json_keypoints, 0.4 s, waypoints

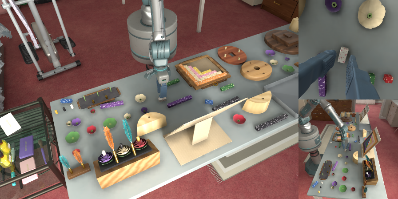R 605 -151 55, 1 0 -100, -100 4 -1, 27. Base. Camera 1384 -395 860, -67 15 -73, 27 96 -5
{"arm": {"points": [604.1, -150.9, 174.9, 628.7, -151.8, 55.1, 582.1, -149.9, 54.6]}, "base": [0.0, 0.0, 0.000]}

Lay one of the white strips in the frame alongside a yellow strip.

{"arm": {"points": [605.8, -153.0, 139.3, 629.8, -153.9, 19.4, 583.3, -152.3, 19.1]}}
